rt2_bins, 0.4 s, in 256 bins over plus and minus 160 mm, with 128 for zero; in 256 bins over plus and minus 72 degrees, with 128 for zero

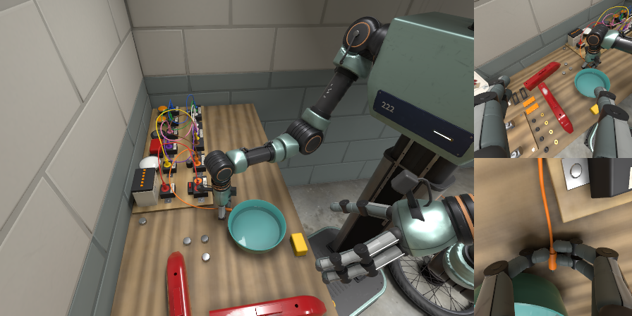R 525 -239 -1, -8 -3 -100, -56 -82 7, 5, tips 0 -13 128, 12 8 130, -12 10 130. L 498 116 362, 56 -56 -61, -79 -57 -22, 126, tips 0 75 145, 12 -74 147, -12 -74 147. Base. Camera 741 214 710, -37 -64 -67, -88 48 2

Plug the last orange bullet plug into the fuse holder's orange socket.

0 127 126 133 128 128 128 255 128 130 127 128 126 127 128 127 127 128 128 128 128 128 128 0 128 128 128 128 128 128 128 128 128 128 128 128
